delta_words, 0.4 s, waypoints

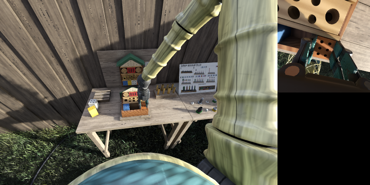R 35 568 487, 1 100 0, 99 -1 12, 40. Base. Camera 668, 0 67 74, 100 0 0

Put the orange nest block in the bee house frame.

R away 1 tipaway 0 open 10 B500500500
